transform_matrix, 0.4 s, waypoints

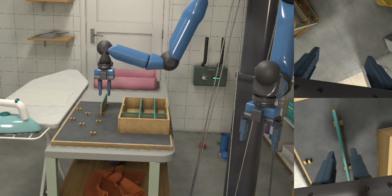R 406 -525 105, 0 0 -100, -66 75 0, 32. L 493 324 148, 0 0 -100, 0 100 0, 94. Base. Camera 1490 741 585, -71 -64 -29, -68 73 4
right matrix: -0.751 -0.660 0.003 0.406 -0.660 0.751 0.001 -0.525 -0.003 -0.001 -1.000 0.105; gripper: 0.032
left matrix: -1.000 0.000 -0.001 0.493 0.000 1.000 0.000 0.324 0.001 0.000 -1.000 0.148; gripper: 0.094
base: 0.000 0.000 0.000

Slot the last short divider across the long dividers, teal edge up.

right matrix: -0.746 -0.666 0.003 0.407 -0.666 0.746 -0.004 -0.524 0.000 -0.005 -1.000 0.050
